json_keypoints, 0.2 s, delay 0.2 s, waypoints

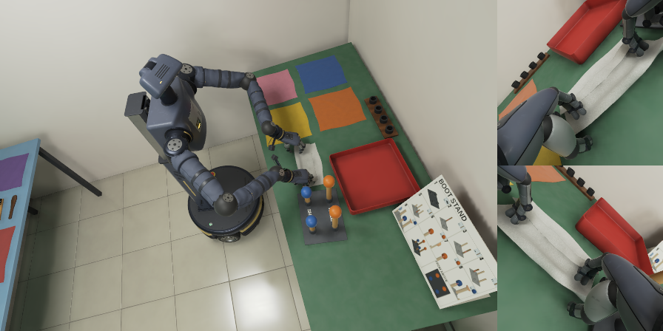R 573 -247 16, 4 1 -100, 97 24 5, 36, tips 15 21 124, 23 72 125, 7 72 125, -10 40 66, -21 39 60. L 558 -59 16, 5 -1 -100, -99 15 -5, 36, tips 15 -22 124, 24 -72 126, 6 -72 125, -10 -40 66, -22 -39 60. Base. Camera 590 -1017 1489, -16 52 -84, 98 -3 -21
{"right": {"points": [568.1, -248.1, 135.9, 546.3, -253.4, 14.7, 600.6, -239.7, 17.3], "thumb": [15.1, 21.1, 124.5], "index": [23.5, 72.2, 125.1], "middle": [6.6, 71.9, 124.8], "ring": [-9.8, 40.0, 66.0], "little": [-21.4, 39.4, 59.5]}, "left": {"points": [552.1, -58.6, 135.8, 530.6, -55.2, 14.6, 585.6, -63.4, 17.4], "thumb": [14.7, -21.7, 124.2], "index": [23.9, -72.3, 125.6], "middle": [6.1, -72.4, 125.2], "ring": [-9.7, -40.2, 66.4], "little": [-21.5, -39.0, 59.8]}, "base": [0.0, 0.0, 0.000]}

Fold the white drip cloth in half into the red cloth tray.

{"right": {"points": [575.1, -245.6, 133.8, 556.3, -250.3, 13.4, 598.1, -239.8, 14.2], "thumb": [15.0, 27.5, 124.1], "index": [23.5, 65.4, 125.1], "middle": [6.6, 65.1, 124.8], "ring": [-9.9, 40.6, 65.0], "little": [-20.9, 39.5, 58.7]}, "left": {"points": [559.8, -59.9, 135.1, 541.9, -57.4, 14.7, 582.4, -63.4, 15.6], "thumb": [15.0, -28.3, 124.3], "index": [23.9, -62.0, 125.7], "middle": [6.1, -63.8, 125.2], "ring": [-10.0, -40.3, 65.8], "little": [-20.8, -38.6, 59.2]}}
